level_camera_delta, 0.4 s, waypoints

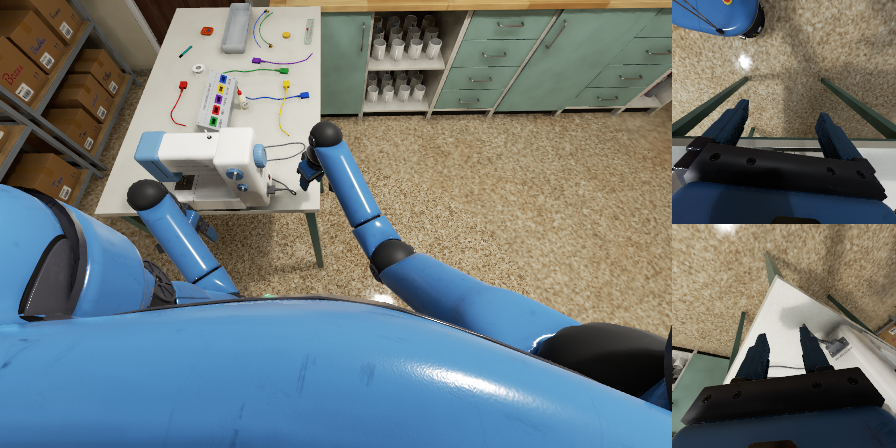R -79 683 455, -24 96 11, -73 -11 -68, 43. L -415 726 296, 0 100 0, -99 0 14, 94. Camera 1598, 0 91 41, 100 0 0

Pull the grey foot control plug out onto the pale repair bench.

R454494500512446512500 L500500500
